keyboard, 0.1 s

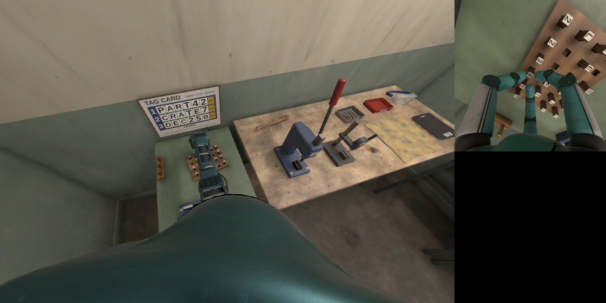R -170 786 514, -5 99 11, 44 12 -89, 20, tips 0 -18 152, 15 9 152, -16 9 152. Base. Camera 858, 0 84 54, 100 0 0

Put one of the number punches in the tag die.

> a1 f3
